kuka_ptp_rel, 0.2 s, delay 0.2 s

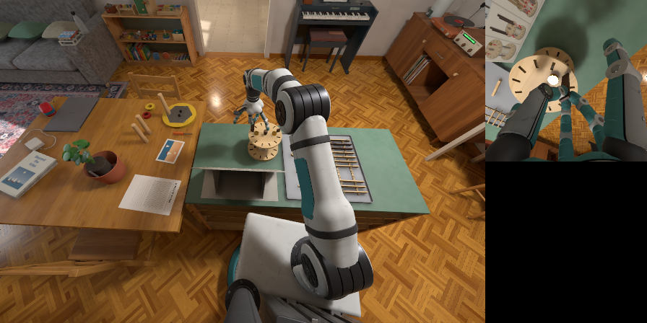R joints -25 54 66 -2 61 32, 679 287 232, 1 -3 -100, 100 -9 2, 4, tips 0 -9 146, 89 -29 145, 6 8 146, -6 8 146, -89 -29 145. Torso joints 805. Base. Camera 10 203 935, 50 10 -86, 20 -98 0

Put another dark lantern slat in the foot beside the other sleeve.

PTP_REL {A1 0.03, A2 1.36, A3 -0.34, A4 -0.03, A5 -1.03, A6 0.02}
GRIP(0.0)
